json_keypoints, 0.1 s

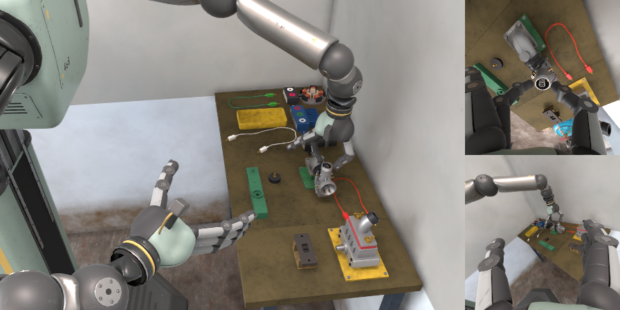R 384 -281 1081, 54 83 -14, 76 -55 -35, 126, tips 0 -75 145, 23 74 147, 0 74 147, -23 74 147. L 678 81 841, -3 0 -100, 81 -59 -2, 28, tips 0 23 145, 23 -99 132, 0 -22 147, -23 -102 130. Camera 419 -775 1575, 1 77 -64, 100 -2 -1
{"right": {"points": [319.6, -381.3, 1097.3, 328.6, -241.4, 1106.3, 439.8, -321.6, 1055.7], "thumb": [0.0, -75.3, 145.1], "index": [23.0, 73.6, 146.7], "middle": [0.0, 73.6, 146.7], "ring": [-23.0, 73.6, 146.7]}, "left": {"points": [680.8, 80.2, 961.1, 697.1, 66.5, 840.6, 658.3, 94.9, 841.7], "thumb": [0.0, 23.5, 145.1], "index": [23.0, -99.3, 132.1], "middle": [0.0, -22.4, 147.1], "ring": [-23.0, -101.7, 130.0]}}

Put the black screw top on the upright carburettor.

{"right": {"points": [319.5, -381.1, 1097.5, 328.6, -241.2, 1106.3, 439.7, -321.5, 1055.8]}, "left": {"points": [680.4, 80.1, 961.5, 697.6, 66.4, 841.0, 656.9, 94.9, 842.2], "thumb": [0.0, 25.0, 145.0], "index": [23.0, -102.8, 128.6], "middle": [0.0, -23.4, 147.0], "ring": [-23.0, -103.1, 129.3]}}
